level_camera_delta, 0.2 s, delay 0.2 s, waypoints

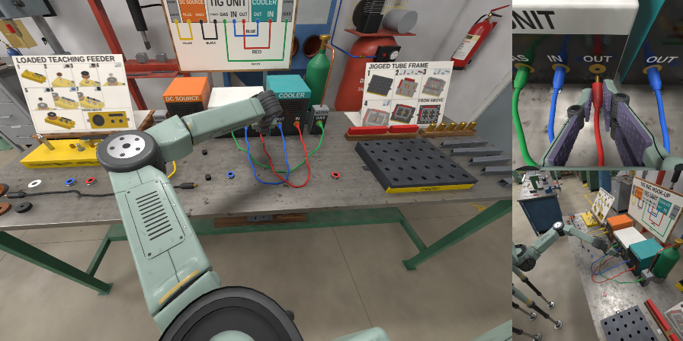R 20 418 682, -6 72 69, 100 0 8, 14. Base. Camera 501, 0 70 72, 100 0 0

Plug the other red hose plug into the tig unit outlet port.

R498500512500500500486 B500500500
